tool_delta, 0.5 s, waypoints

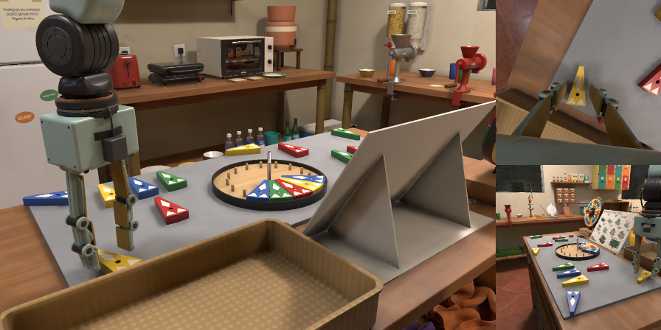R -247 374 622, 0 100 0, 53 0 85, 62. Base. Camera 431, 0 34 94, 100 1 0

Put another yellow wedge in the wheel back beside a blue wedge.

R500500506500500500465
